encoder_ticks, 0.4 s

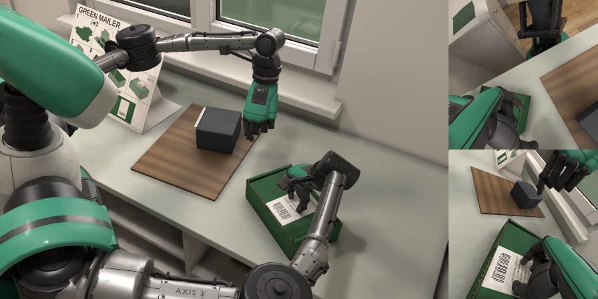R joints 94 35 -88 79 111 -60 -47, 571 -58 866, -1 -1 -100, 13 99 -1, 17, tips 15 25 124, 15 71 126, 6 43 74, -10 40 66, -21 39 59. L joints 102 29 -78 76 101 -101 -83, 551 126 971, 28 31 -91, 62 67 42, 40, tips 15 -9 125, 15 -84 126, 6 -43 74, -10 -40 66, -22 -39 59. Torso joints 198. Base. Camera 136 -596 1618, 31 68 -66, 91 -41 1
3112,2450,1046,2943,3310,1366,1516,17,15,25,124,15,71,126,6,43,74,-10,40,66,-21,39,59,3205,2382,1157,2915,3195,896,1098,40,15,-9,125,15,-84,126,6,-43,74,-10,-40,66,-22,-39,59,198,0,0,2048

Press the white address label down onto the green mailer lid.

3106,2507,1026,3056,3279,1405,1570,17,15,25,124,15,70,126,6,44,74,-10,40,66,-21,39,59,3202,2381,1155,2910,3194,898,1094,40,15,-9,125,15,-84,126,6,-43,74,-10,-40,65,-21,-39,60,200,0,0,2048
